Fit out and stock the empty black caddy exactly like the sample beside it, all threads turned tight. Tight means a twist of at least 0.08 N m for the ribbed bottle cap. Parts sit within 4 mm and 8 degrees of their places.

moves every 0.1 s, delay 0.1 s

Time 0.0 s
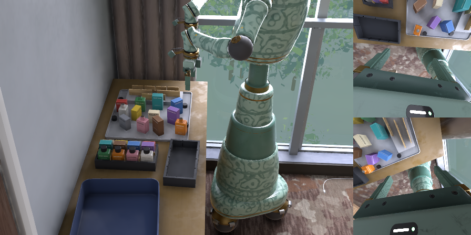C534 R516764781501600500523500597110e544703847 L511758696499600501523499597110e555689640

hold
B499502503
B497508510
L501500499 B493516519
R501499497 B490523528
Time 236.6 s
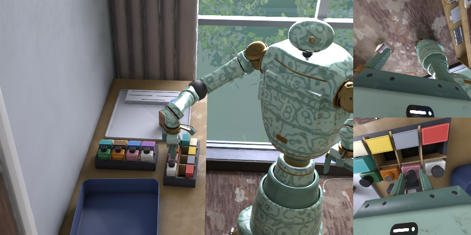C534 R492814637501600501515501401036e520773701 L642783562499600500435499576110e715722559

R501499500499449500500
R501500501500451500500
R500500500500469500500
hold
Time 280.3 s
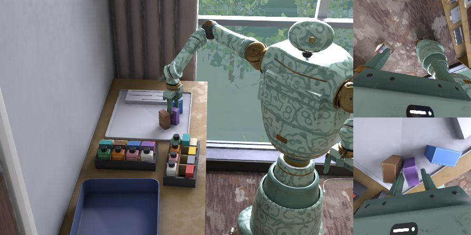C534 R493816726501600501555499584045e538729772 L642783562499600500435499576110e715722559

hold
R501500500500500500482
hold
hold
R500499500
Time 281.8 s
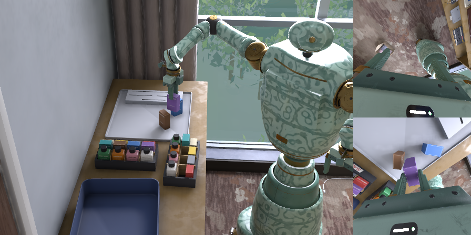C534 R493793724500600501555499584030e542725775 L642783562499600500435499576110e715722559

R504492459500490499500
R503498464499485499500
R503499471499483500500
R503499474500482500500
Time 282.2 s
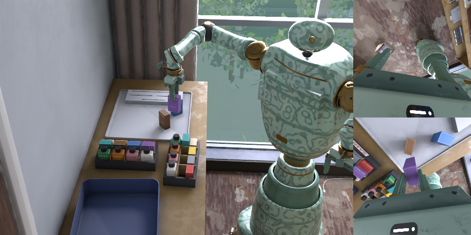C534 R494788709501600501542499591030e534731769 L642783562499600500435499576110e714722559

R503500474500481500500
R502500474499481500500
R503499474499482500500
R503499475500482500500
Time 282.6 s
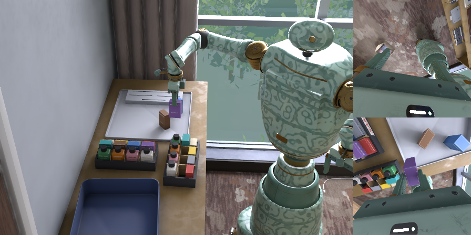C534 R495788697501600500514499599030e527737761 L642783562499600500435499576110e714722559

R503500475500482501500
R503500474500482500500
R503499474500482500500
R502499474500482500500
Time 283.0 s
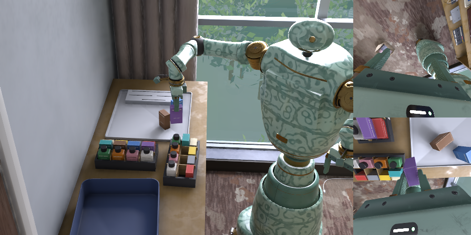C534 R496788684501600501483500599030e520743750 L642783562499600500435500576110e715722559

R503499474500481500500
R503499475500481500500
R503499475499482500500
R503499475499482500500
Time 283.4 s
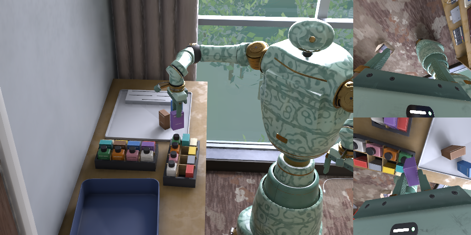C534 R497788674501600501459500591030e516746742 L642783562499600500435500576110e714722559

R503500475500482501500
R503500474500482501500e494510473
R502499475500482500500e495510473
R503499475500482500500
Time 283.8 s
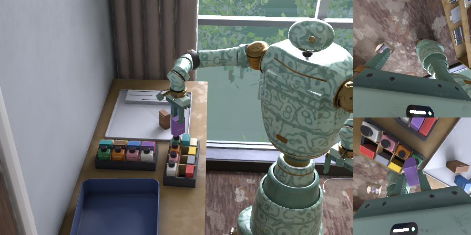C534 R498788663500600501435500576030e513750731 L642783562499600500435499576110e714722559

R503499474499482500500
R503499475500482500500
R503499475500481500500
R503499475499482500500
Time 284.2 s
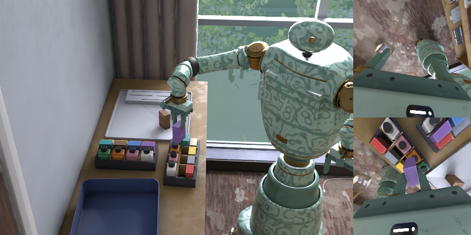C534 R499788650501600501414500552030e511753716 L642783562499600500435500576110e715722559

R503499475499482500500
R503499475500482500500e501499475
R503499471500482501500
R504499465500484501500
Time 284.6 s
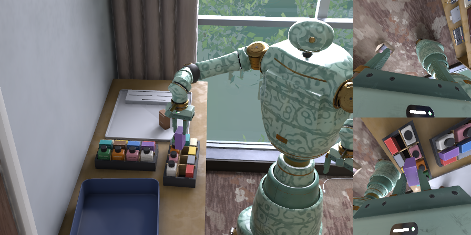C534 R500788639501600501403501526030e512754704 L642783562499600500435500576110e715722559

R505505462500488500500e506501463
R504514462e509505465
R502521471
R502524486
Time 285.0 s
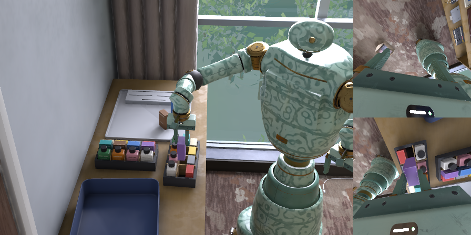C534 R501791624501600501401501512030e514754691 L642783562499600500435500576110e714722559

R501518496
R500509500
R500502501
R501500501500500500500
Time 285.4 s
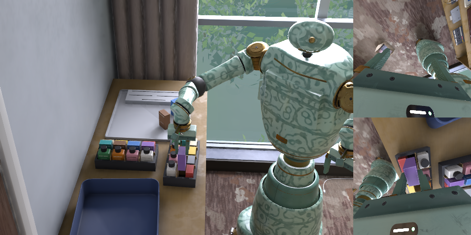C534 R501798620501600501401501512030e517759688 L642783562499600500435499576110e715722559

hold
R500499500
R499500499
R499503498
R501507499
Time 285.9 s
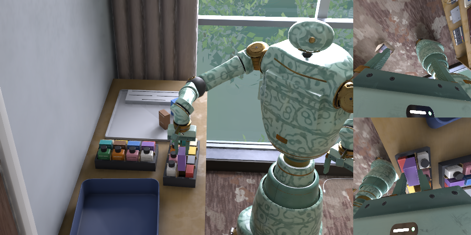C534 R501799620501600501401501512030e517760688 L642783562499600500435499576110e715722559

R501509500
R501509501
R502506501
R501502500
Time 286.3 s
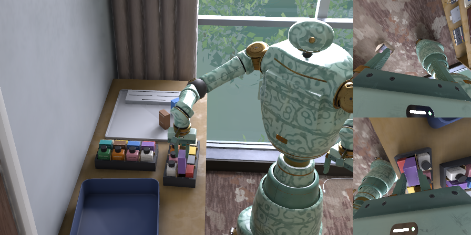C534 R501803620501600501401501512030e518762688 L642783562499600500435499576110e715722559

R500500500
hold
hold
R500504502
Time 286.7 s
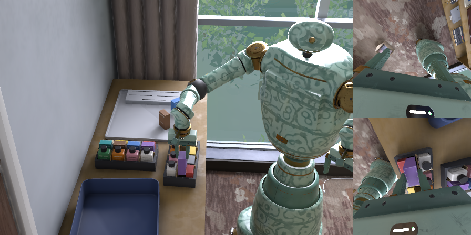C534 R501803619501600501401501512030e518762688 L642783562499600500435499576110e715722559

R500511503
R500517502
R500520500
R500520500
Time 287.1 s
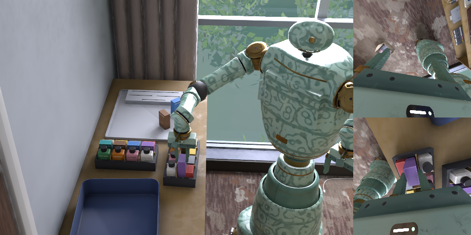C534 R501809620501600501401501512030e519765688 L642783562499600500435499576110e715722559

R500519500
R500513500
R500507500
R500503500
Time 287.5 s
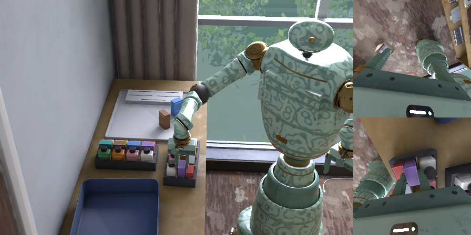C534 R501816620501600501401501512030e521769688 L642783562499600500435499576110e715722559

hold
hold
R499500500
hold
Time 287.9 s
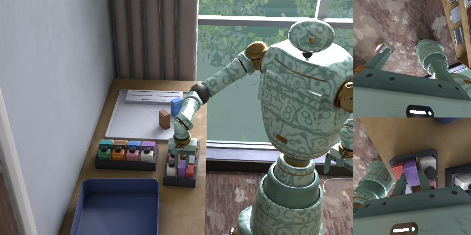C534 R501816620501600501401501512030e521769688 L642783562499600500435499576110e715722559

hold
hold
R500499500
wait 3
R500499501500500500510
R500500501500500500504
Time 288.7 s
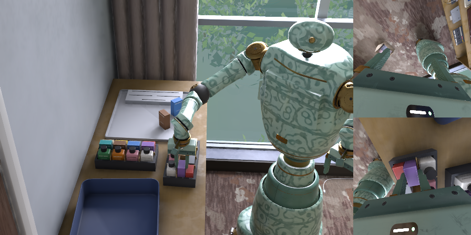C534 R501816620501600501401501512032e521769688 L642783562499600500435499576110e715722559

hold
R501500500
hold
R500493500
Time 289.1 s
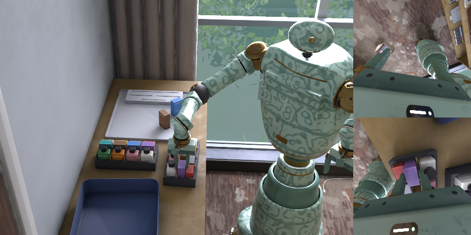C534 R501816620501600501401501512034e521769688 L642783562499600500435499576110e715722559

R500483501
R500478511
R500478525500500500513
R498484539500502500500
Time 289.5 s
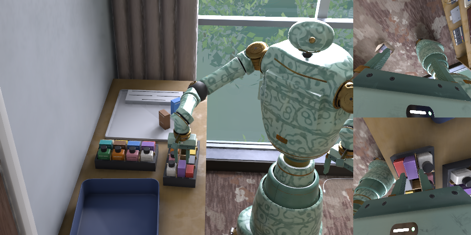C534 R501809623501600501401501512035e519766690 L642783562499600500435499576110e715722559

R497493550500505500500
R497499556500508499500
R497500558500511499500
R498500558501513500500e502495557
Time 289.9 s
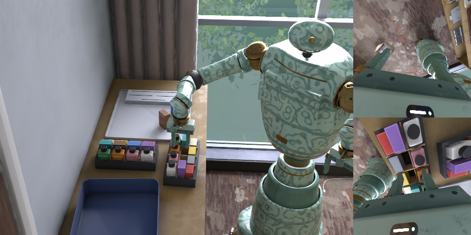C534 R500806648500600500403500523047e515763717 L642783562499600500435499576110e715722559

R498501558501513499500
R498501557500513499500
R497500558500513500500
R497500558501513500500
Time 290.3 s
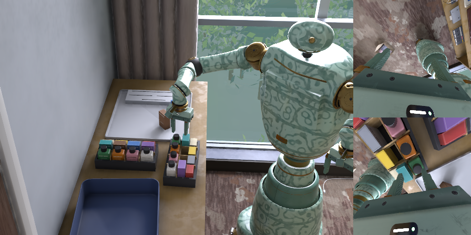C534 R499806673500600500409500542047e519758742 L642783562499600500435499576110e715722559

R497500557501513499500
R498499558500513499500
R498499558500513500500
R498500557500513500500
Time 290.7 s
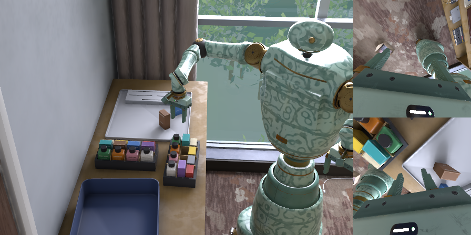C534 R499806698500600500419500559047e529741763 L642783562499600500435499576110e715722559

R497500556500513499500
R497499555500512499500
R497499556500512500500
R498499557500512500500
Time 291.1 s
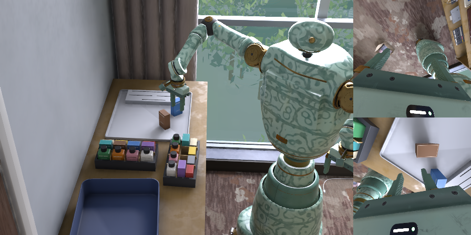C534 R498806723501600500432501574047e540718772 L642783562499600500435499576110e715722559

R498500555500511500500
R498500548501508500500
R498499537501505500500
R499499522
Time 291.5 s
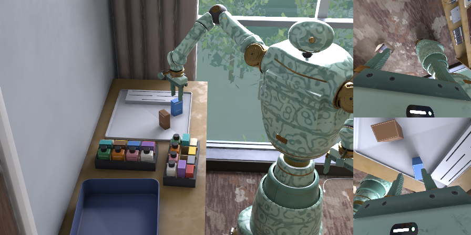C534 R497806743501600500442500582047e547709774 L642783562499600500435499576110e715722559

R500500509
hold
hold
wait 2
R500510499
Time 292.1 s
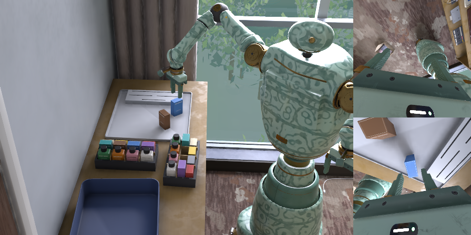C534 R497806746501600500443500582047e548709774 L642783562499600500435499576110e715722559

R500520499e493514501
R500522500500501500500
R500519500
R500512500
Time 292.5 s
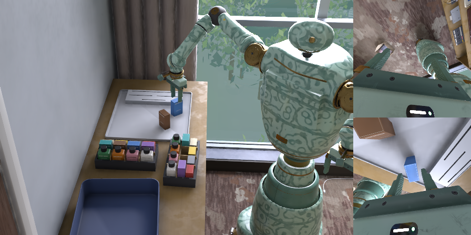C534 R497814746501600500443500582047e545714774 L642783562499600500435499576110e715722559

hold
hold
R501499500500500500480
hold
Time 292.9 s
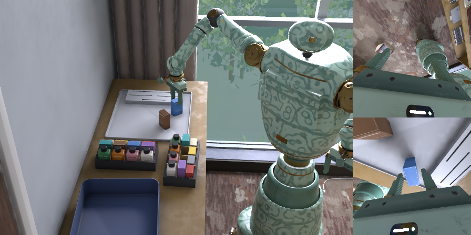C534 R497816746501600501443500582047e544715774 L642783562499600500435499576110e715722559

hold
hold
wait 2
R500498500
R500488500
